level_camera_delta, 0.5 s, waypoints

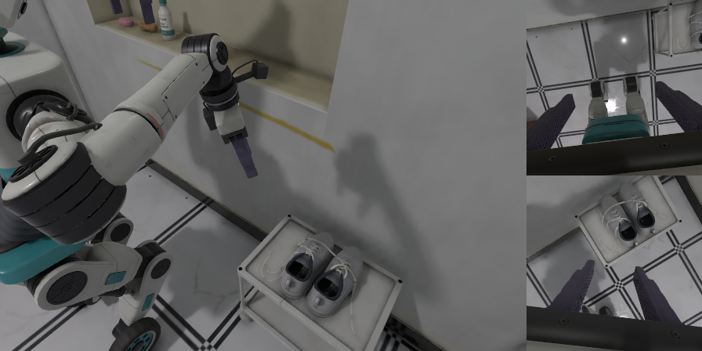R -25 433 513, 26 96 9, 22 3 -97, 62. L -331 210 830, 0 100 0, 79 0 -61, 128. Camera 1369, 1 68 73, 100 -2 0

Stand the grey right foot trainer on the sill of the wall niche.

R582677447509557487500 L500500500500500500500
